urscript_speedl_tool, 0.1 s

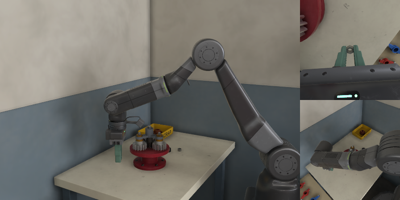R -123 469 1120, 0 100 0, -5 0 -100, 16. Base. Camera 1347, 0 21 98, 100 1 0

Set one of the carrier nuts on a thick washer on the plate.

speedl(in_tool([0.015, -0.016, -0.197, -0.04, 0.05, -1.78]), a=5)
rq_move(255)
set_base([0.000, 0.000, 0.00])
